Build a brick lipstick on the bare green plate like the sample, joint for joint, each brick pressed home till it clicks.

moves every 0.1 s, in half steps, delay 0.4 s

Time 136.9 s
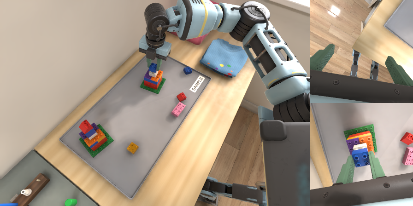C559 R504635373500600500592500462030e581583380 L495604224501600499522501597110e496565149

R500516500
R500522500
R500524500
R500524500
hold
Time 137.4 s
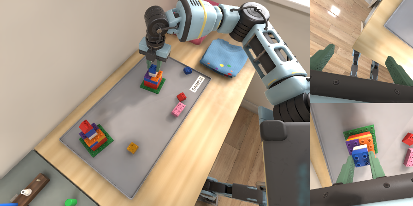C559 R504636373500600500592500462030e581584380 L495604224501600499522501597110e496565149

hold
R500512500
R500502500500500500512
R500500500
hold
hold
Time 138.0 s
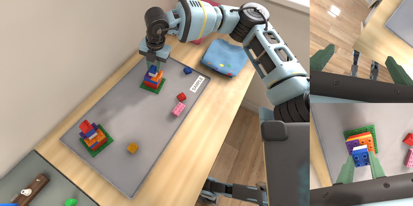C559 R504637373500600501592500462030e581584380 L495604223500600499522501597110e496565149

hold
hold
R503474501
R509452505500498500503
R535454516500488500500
R564474530499478498500
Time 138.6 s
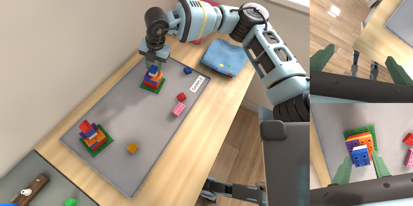C559 R504637373500600501592500462042e581584380 L495604224501600499522501597110e496565149

R581502538499468498500
R582528537500462500500
R581542538500460500500
R579546539500460500500
R578550537499460498500
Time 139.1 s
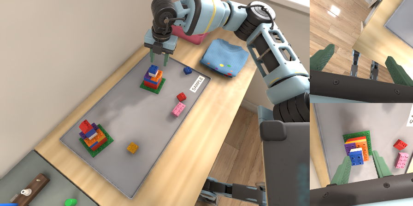C559 R511629376500600500595500470045e588584382 L495604224501600499522501597110e496565149

R575554534501460497500
R569554532502460499500
R564552530500462500500e560524484
R548546521500468500500e544520486
R527538513500476500500e523512493
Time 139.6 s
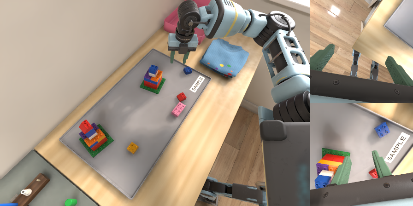C559 R531638385500600500600500502045e610591382 L495604224501600499522501597110e496565149

R509522507
hold
R500500500500500500500
hold
R500502500
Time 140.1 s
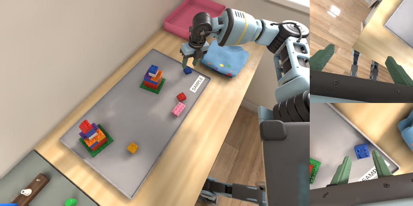C559 R547652393499600500593500537045e623596379 L495604224500600499522501597110e496565149

R499514498
R498528496
R499530498
R500524500
R500512500
hold
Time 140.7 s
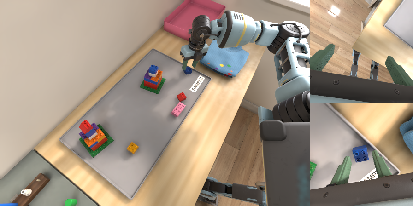C559 R548655393500600500592500538045e624596379 L495604224501600499522501597110e496566149

hold
R500500500500500500475
hold
R500502500
hold
hold
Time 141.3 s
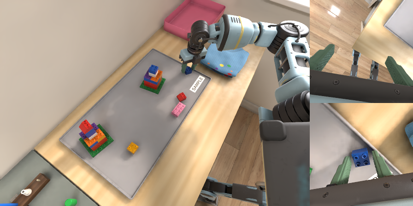C559 R548659393500600500592500538045e623596379 L495604224501600499522501597110e496566149

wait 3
R487482495500508500500
R471460486500516500500
R451442477500524500500
R441434472500530500500
R434432471500534500500
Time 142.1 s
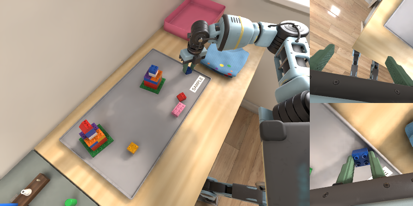C559 R548659393500600500592500538030e623596379 L495604224501600499522501597110e496566149

R431432468500536500500
R430434466500534500500
R431434468500534500500e429466501
R430438466498534501500e425460496
R427446465500534500500
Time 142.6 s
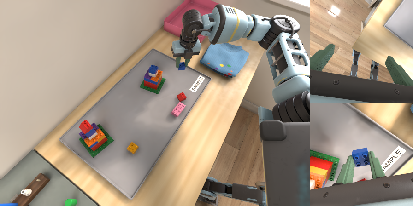C559 R535645387500600500599500515030e612593382 L495604224501600499522501597110e496566149

R425462466500534500500
R425478466501534502500
R447508476501528502500
R473526487501520502500
R492522497
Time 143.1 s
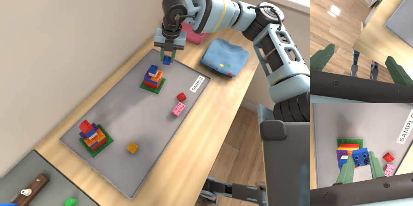C559 R516628378501600500599499483030e592584382 L495604224501600499522501597110e496566149

R497508499
R500502500
hold
hold
hold
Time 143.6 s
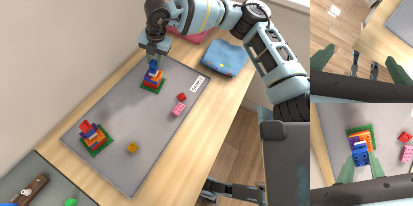C559 R504629372500600501593500462030e580581380 L495604224501600499522501597110e496565149

hold
R501500502
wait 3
R500504500500502500500
R500506500
R500508500
